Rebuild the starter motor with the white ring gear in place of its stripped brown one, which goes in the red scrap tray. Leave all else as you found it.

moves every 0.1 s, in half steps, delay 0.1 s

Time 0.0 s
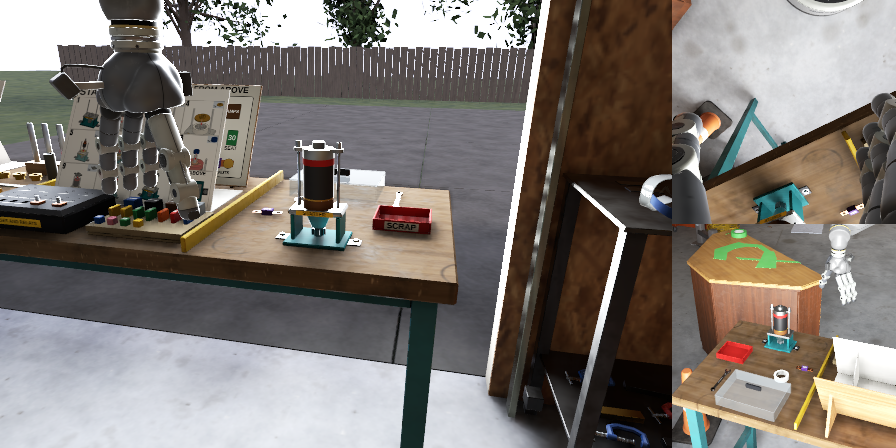C520 R438542399500600500429500571152t500408676i530590678m500590678r470590678e350444364

hold
E492501
E471503
E440507
E407510
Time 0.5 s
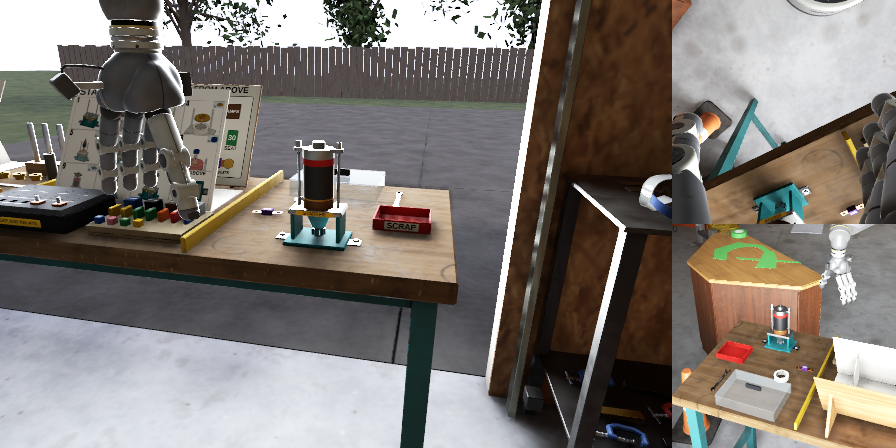C520 R438542399500600500429500571152t500408676i530590678m500590678r470590678e350444364

E379513
E360516
E351517
E352517
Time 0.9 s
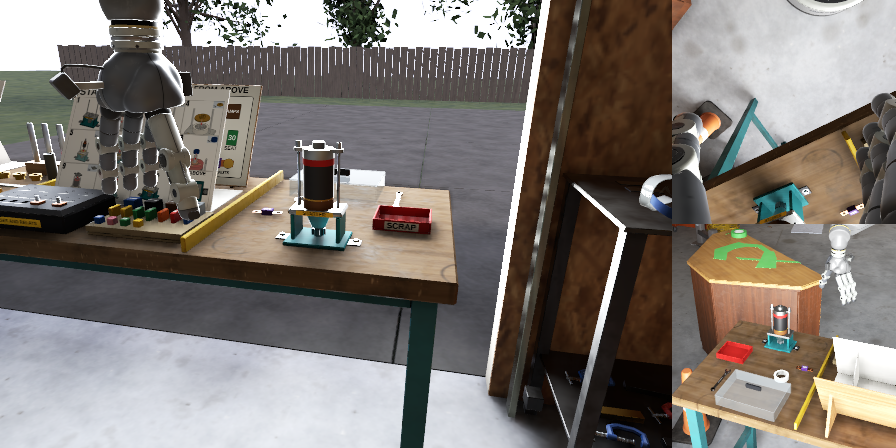C520 R438542399500600500429500571152t500408676i530590678m500590678r470590678e350444364

E365515
E387512
E418509
hold
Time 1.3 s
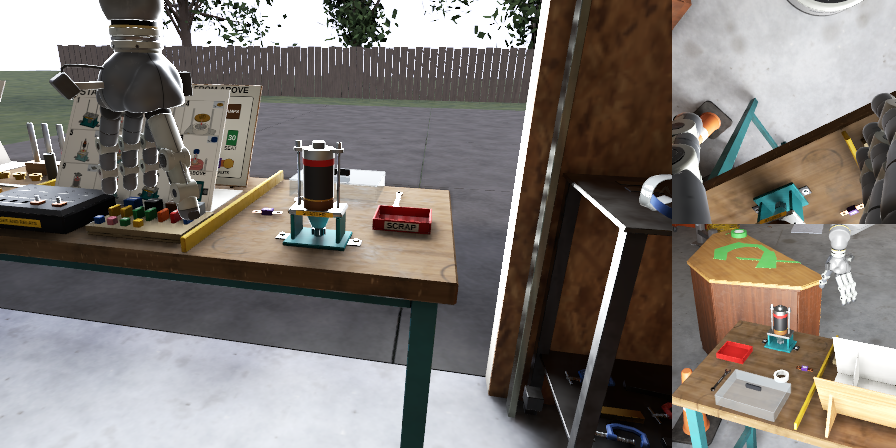C520 R438542399500600500429500571152t500408676i530590678m500590678r470590678e350444364

hold
hold
hold
hold
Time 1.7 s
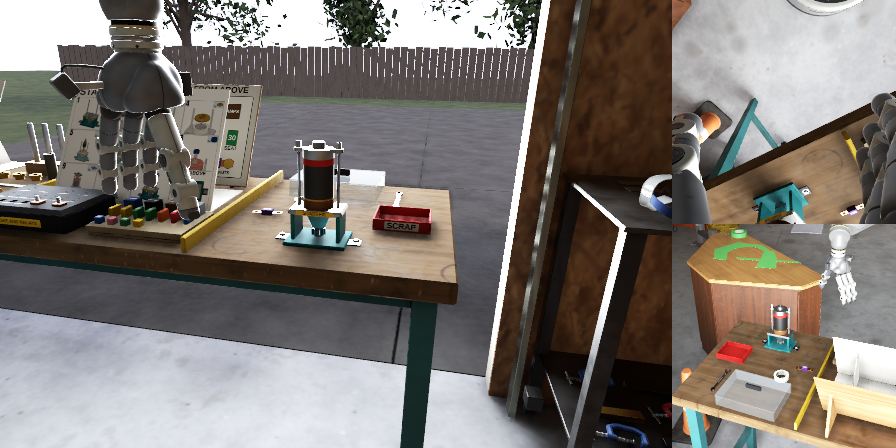C520 R438542399500600500429500571152t500408676i530590678m500590678r470590678e350444364

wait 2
E502500
E519500
E548500
E582500
E611500
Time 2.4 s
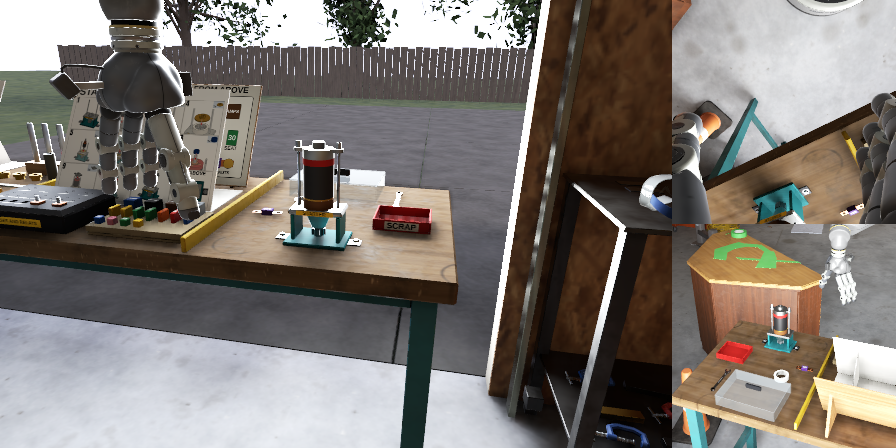C520 R438542399500600500429500571152t500408676i530590678m500590678r470590678e350444364

E629500
E634500
E623500
E599500
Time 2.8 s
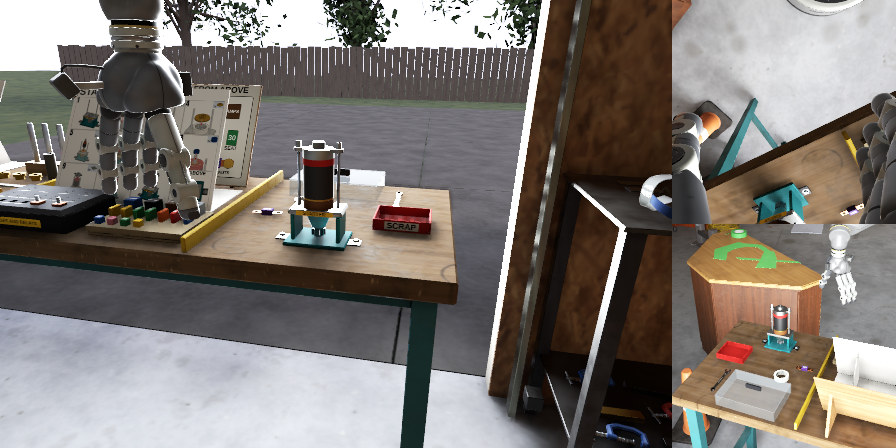C520 R438542399500600500429500571152t500408676i530590678m500590678r470590678e350444364

E565500
hold
hold
hold
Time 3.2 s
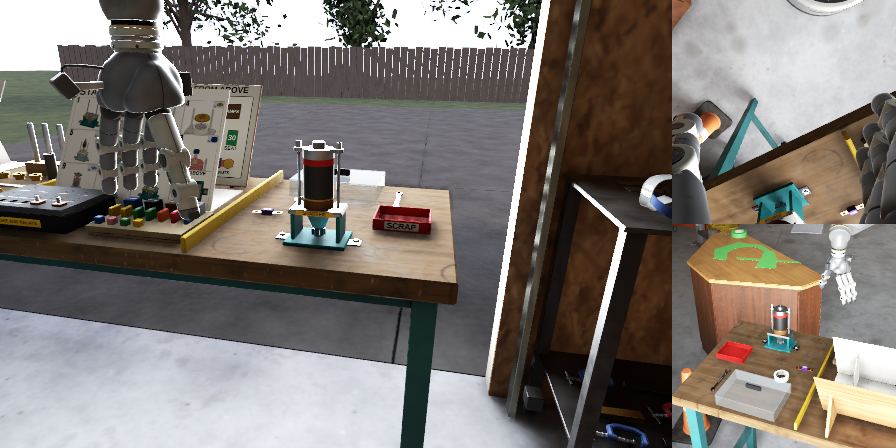C520 R438542399500600500429500571152t500408676i530590678m500590678r470590678e350444364

hold
hold
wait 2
R500494500
R500484500e500484500
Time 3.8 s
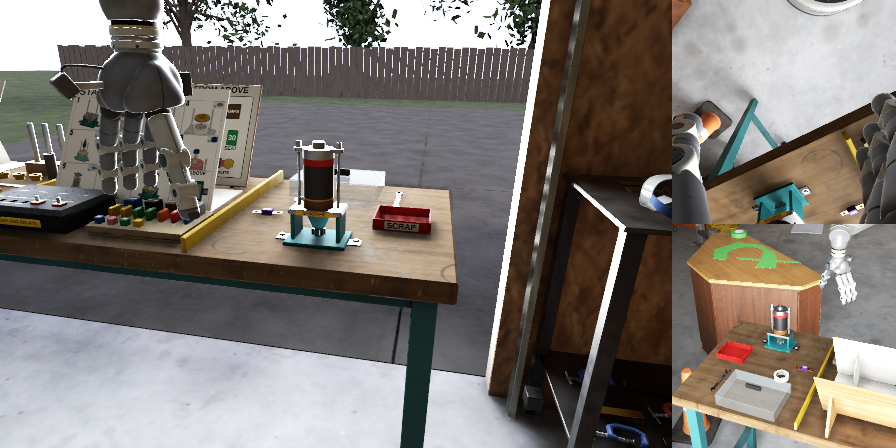C520 R438541399500600500429500571152t500408676i530590678m500590678r470590678e350444364

R500470500e502468501
R500458500e500458500
R500450500e498458499
R500450500e498458499
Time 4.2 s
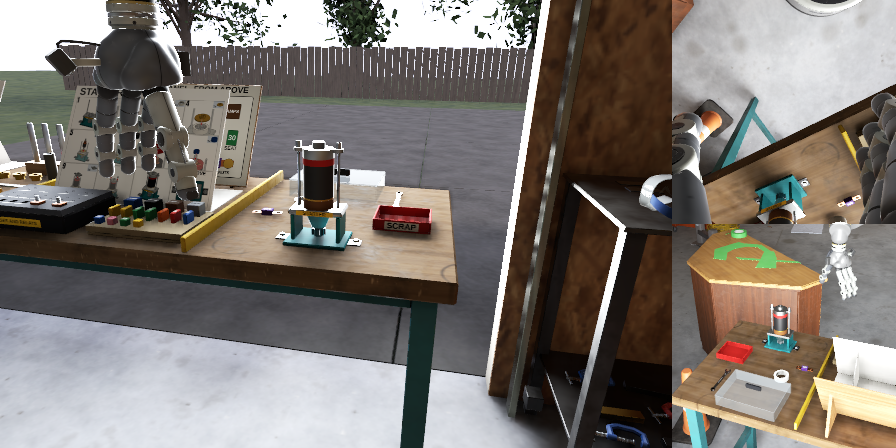C520 R438532399500600500429500571152t500408676i530590678m500590678r470590678e350435364

R498458499e500460500
R500462500e500460500
R500462500e500460500
R500458500e500460500
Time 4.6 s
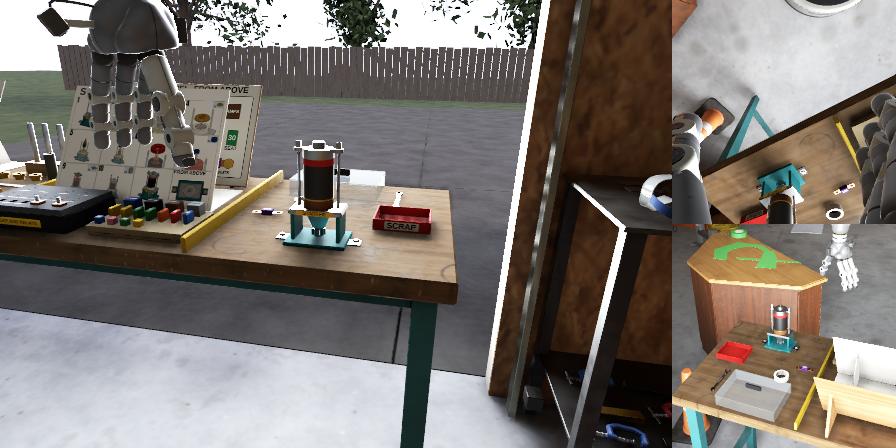C520 R438522399500600500429500571152t500408676i530590678m500590678r470590678e350426364

R500460500e500460500
R500462500e500460500
R500462500e500460500
R500460500e500460500
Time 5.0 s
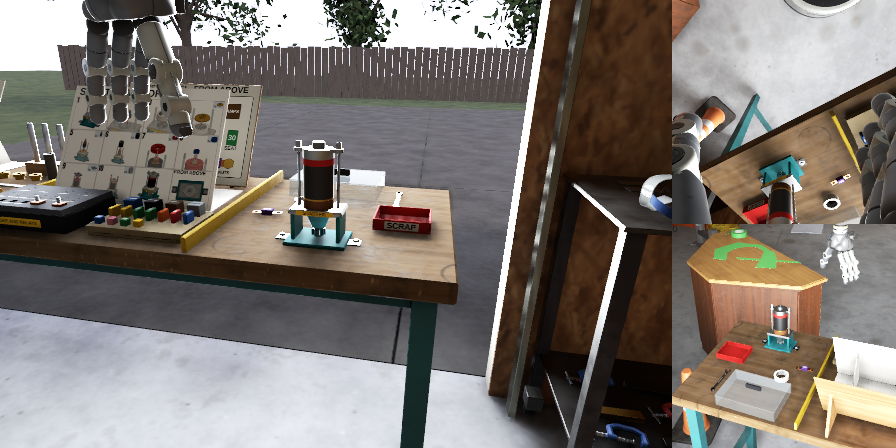C520 R438514399500600500429500571152t500408676i530590678m500590678r470590678e350418364

R500466500e502460501
R500480500e504466502
hold
hold
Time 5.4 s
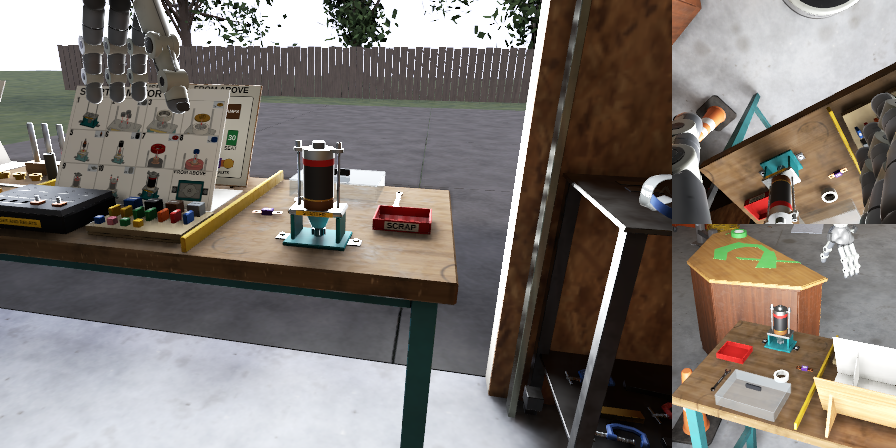C520 R438509399500600500429500571152t500408676i530590678m500590678r470590678e350411364

hold
R500496500
hold
B500500499
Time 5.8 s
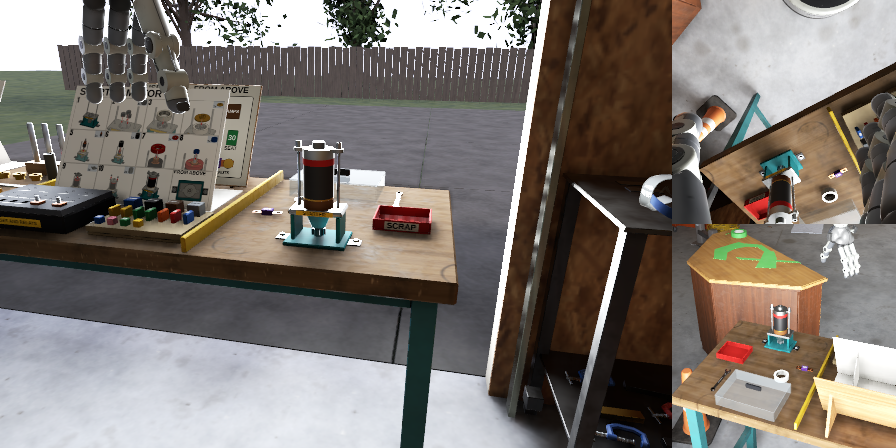C520 R438509399500600500429500571152t500408676i530590678m500590678r470590678e350411364

B501500493
B502500482
B504500470
R502500496 B506500460
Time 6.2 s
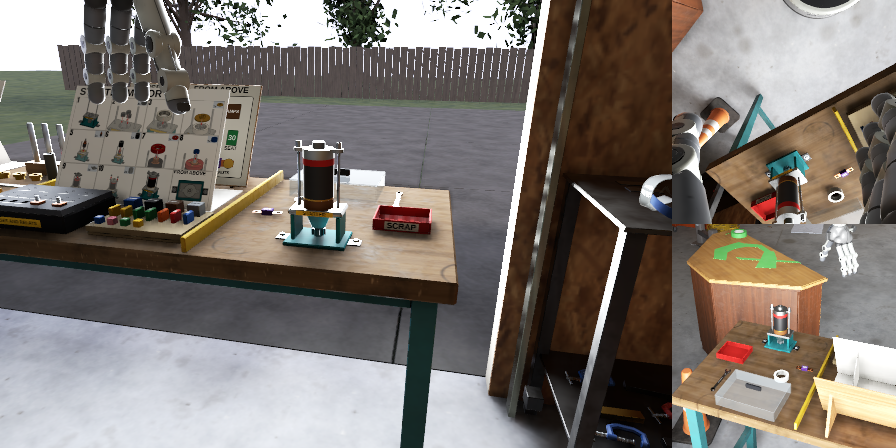C520 R442509392500600500434500575152t500408676i530590678m500590678r470590678e352411363

B507500450
B507500442
B508499435
B509499430
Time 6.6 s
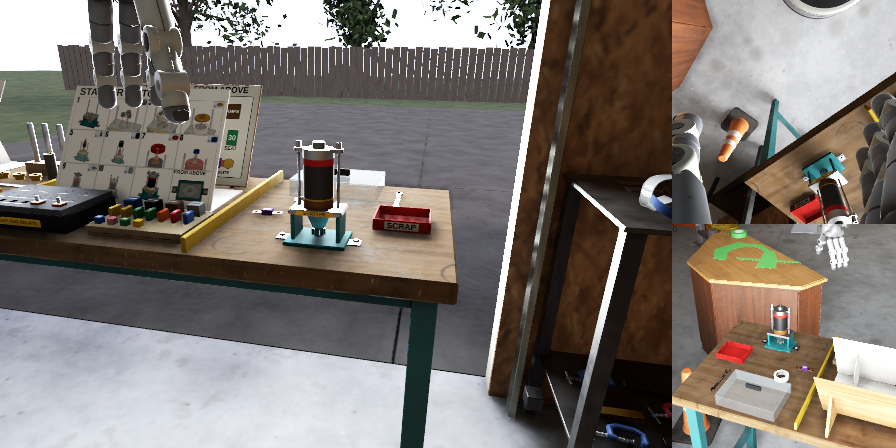C520 R452509369500600500449500586152t500408676i530590678m500590678r470590678e357411358

B510499426
R500500498 B510499424
B510499423
B510499425
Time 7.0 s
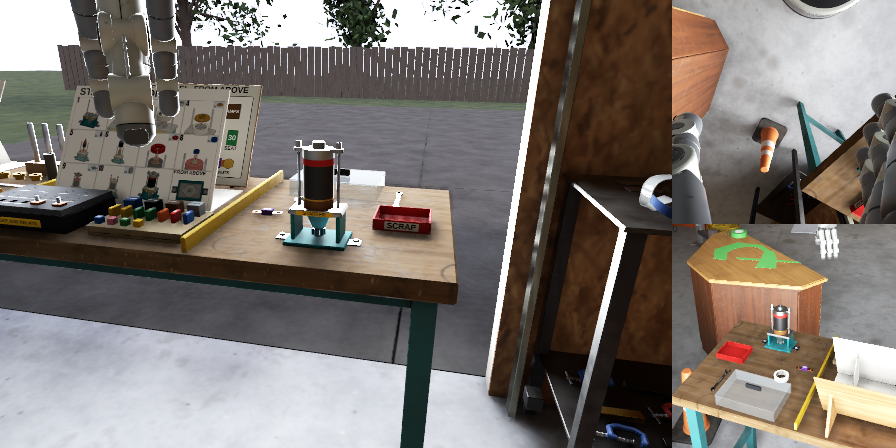C520 R457509343500600500468500595152t500408676i530590678m500590678r470590678e363411350

B510499427
B509499432
B508499438
B507500445
